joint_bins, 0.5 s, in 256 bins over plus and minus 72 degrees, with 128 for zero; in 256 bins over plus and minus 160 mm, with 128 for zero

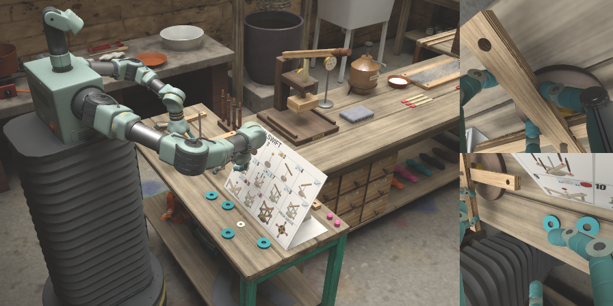R joints 71 76 -83 91 -85 82 -77, 441 -391 937, 5 56 -83, -50 -70 -51, 102, tips 0 -85 146, 20 12 147, -60 34 147. L joints 73 8 -96 95 -135 92 144, 429 -65 839, 0 -11 -99, 12 99 -11, 57, tips 0 12 145, 39 -29 147, -39 -29 147. Torso joints 401. Base. Camera -444 -1514 1959, 51 65 -56, 78 -62 -1

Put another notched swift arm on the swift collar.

128 128 128 128 128 128 128 183 128 128 128 128 128 128 128 128 128 127 129 131 125 133 126 123 75 128 128 128 128 128 128 128 128 128 128 128 128 128
